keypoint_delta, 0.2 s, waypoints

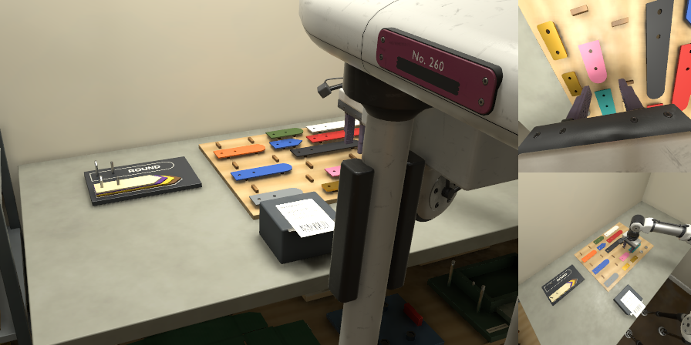R 229 542 1217, 0 100 -1, -38 1 93, 50. Base. Camera 620, 0 45 89, 100 -1 0

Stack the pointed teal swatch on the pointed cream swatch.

R550503510502500500503500501 B500500500
